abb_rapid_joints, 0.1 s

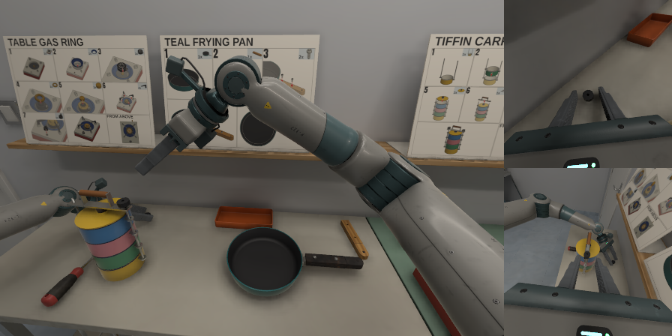R joints 91 2 -58 94 -91 72 5, 527 264 356, 3 77 -64, 100 -4 0, 36. L joints 73 68 -86 78 -56 37 -52, 736 472 21, 59 -49 -64, -64 -76 0, 52. Torso joints 628. Base. Head 5 28. Camera 147 11 561, 88 8 -47, 9 -100 0
T_ROB_R: MoveAbsJ [90.8,1.7,-58.2,93.9,-91.2,71.5,4.9], vmax, fine, tool0;
T_ROB_R: g_MoveTo 35.8;
T_ROB_L: MoveAbsJ [73.0,68.1,-86.1,78.4,-55.6,37.2,-52.5], vmax, fine, tool0;
T_ROB_L: g_MoveTo 52.0;
Set_torso [627.7];
Set_base [0.0,0.0,0.0];
Set_head [5.0,28.1];

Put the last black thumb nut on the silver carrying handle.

T_ROB_L: MoveAbsJ [72.9,67.7,-86.3,78.2,-55.8,36.8,-52.2], vmax, fine, tool0;
Set_base [0.1,0.1,0.0];
